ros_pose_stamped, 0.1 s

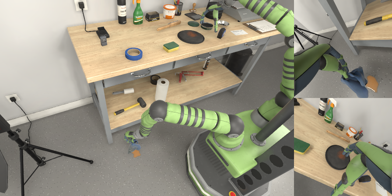R 628 20 1056, 0 0 -100, 100 0 0, 118, tips 15 -28 141, 23 110 144, 6 110 144. L 451 656 301, 1 1 -100, -69 -72 -1, 0, tips 14 -22 147, 22 -37 142, 4 -37 142. Camera -178 903 1545, 59 -34 -74, -44 -90 6
right_pose: {position: {x: 0.6276, y: 0.0200, z: 1.0560}, orientation: {x: 0.707, y: 0.707, z: -0.001, w: 0.000}}
right_gripper: {position: 0.1181}
right_thumb: {thumb_x: 0.0151, thumb_y: -0.0278, thumb_z: 0.1408}
right_index: {index_x: 0.0231, index_y: 0.1102, index_z: 0.1438}
right_middle: {middle_x: 0.0062, middle_y: 0.1105, middle_z: 0.1437}
left_pose: {position: {x: 0.4512, y: 0.6557, z: 0.3007}, orientation: {x: -0.928, y: 0.373, z: -0.002, w: 0.007}}
left_gripper: {position: 0.0000}
left_thumb: {thumb_x: 0.0137, thumb_y: -0.0221, thumb_z: 0.1471}
left_index: {index_x: 0.0222, index_y: -0.0372, index_z: 0.1421}
left_middle: {middle_x: 0.0042, middle_y: -0.0366, middle_z: 0.1416}

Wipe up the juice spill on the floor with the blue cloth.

right_pose: {position: {x: 0.6277, y: 0.0199, z: 1.0559}, orientation: {x: 0.707, y: 0.707, z: -0.001, w: 0.000}}
left_pose: {position: {x: 0.4427, y: 0.6465, z: 0.2263}, orientation: {x: -0.937, y: 0.348, z: -0.004, w: 0.010}}
left_thumb: {thumb_x: 0.0169, thumb_y: -0.0586, thumb_z: 0.1433}
left_index: {index_x: 0.0154, index_y: -0.0192, index_z: 0.1312}
left_middle: {middle_x: 0.0051, middle_y: -0.0285, middle_z: 0.1365}
